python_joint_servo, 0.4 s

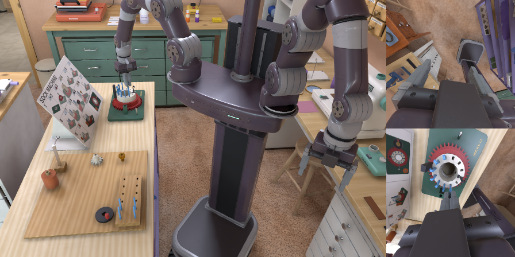R joints 103 36 40 78 0 27 9, -35 -588 979, 0 0 -100, -92 39 0, 4. L joints 43 13 6 129 0 33 -43, 272 388 1154, 0 0 -100, 0 -100 0, 94. Torso joints 869. Base. Camera 924 372 1738, -68 -40 -62, -53 85 3
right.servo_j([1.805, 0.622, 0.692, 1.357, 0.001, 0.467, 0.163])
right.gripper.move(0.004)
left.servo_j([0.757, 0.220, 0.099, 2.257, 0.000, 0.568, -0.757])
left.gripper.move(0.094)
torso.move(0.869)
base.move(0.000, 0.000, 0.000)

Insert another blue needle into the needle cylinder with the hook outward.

right.servo_j([1.802, 0.646, 0.698, 1.344, -0.017, 0.448, 0.191])
right.gripper.move(0.000)
